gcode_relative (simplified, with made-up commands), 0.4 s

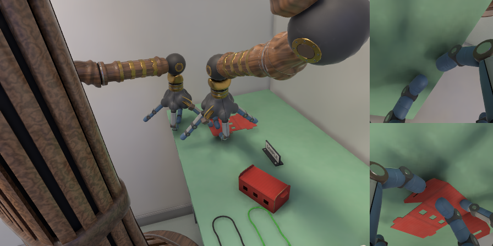R 432 -170 38, 13 13 -98, 70 69 18, 28, tips 0 -25 164, 145 0 159, 0 22 163, -145 0 159. L 444 45 10, -4 12 -99, -92 -38 -1, 25, tips 0 23 163, 147 -2 156, 0 -22 163, -146 0 157. Base. Camera -263 -547 576, 68 52 -52, 54 -83 -13

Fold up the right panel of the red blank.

T1 G91 G1 X23.8 Y20.5 Z16.8 A5.0 B-4.6 C8.3 S21.2
T1 M100 (thumb) 0.0 1.3 -0.7
T2 G91 G1 X0.0 Y0.0 Z0.0 A0.0 B0.0 C0.0 S25.2
T2 M100 (index) -0.6 1.4 0.9
